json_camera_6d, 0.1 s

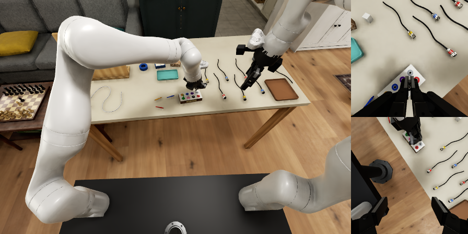R 283 -149 592, -13 46 88, 46 -75 46, 85. L 114 -169 818, 23 17 96, 86 43 -28, 4. Camera 693, 0 -54 -84
{"right": {"position": [0.283, -0.149, 0.592], "rotation": [-0.876, -0.469, 0.113, 0.464, -0.755, 0.464], "gripper": 0.085}, "left": {"position": [0.114, -0.169, 0.818], "rotation": [0.457, -0.888, 0.045, 0.859, 0.428, -0.283], "gripper": 0.004}}

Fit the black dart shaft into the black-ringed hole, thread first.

{"right": {"position": [0.283, -0.149, 0.592], "rotation": [-0.876, -0.469, 0.113, 0.465, -0.755, 0.463], "gripper": 0.085}, "left": {"position": [0.102, -0.151, 0.815], "rotation": [0.458, -0.888, 0.048, 0.859, 0.428, -0.282], "gripper": 0.000}}
